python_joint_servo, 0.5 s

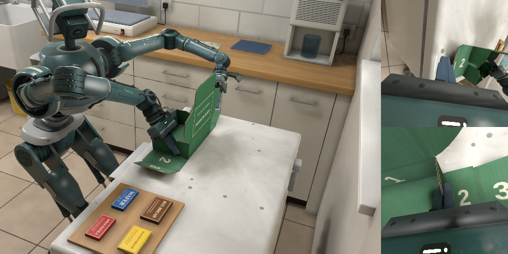R joints 121 24 -125 111 68 -59 97, 525 -91 28, 60 -2 -80, -3 -100 0, 2. L joints 105 61 -112 79 138 -65 7, 537 298 38, 17 -64 -75, -3 -76 65, 0. Torso joints 266. Base. Camera 959 -1081 748, -32 81 -50, 92 39 5
right.servo_j([2.109, 0.413, -2.185, 1.944, 1.191, -1.028, 1.692])
right.gripper.move(0.002)
left.servo_j([1.838, 1.073, -1.956, 1.382, 2.406, -1.135, 0.113])
left.gripper.move(0.000)
torso.move(0.266)
base.move(0.000, 0.000, 0.000)

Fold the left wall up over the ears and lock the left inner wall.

right.servo_j([2.104, 0.409, -2.191, 1.945, 1.174, -1.029, 1.705])
right.gripper.move(0.000)
left.servo_j([1.816, 1.064, -1.955, 1.399, 2.392, -1.099, 0.122])
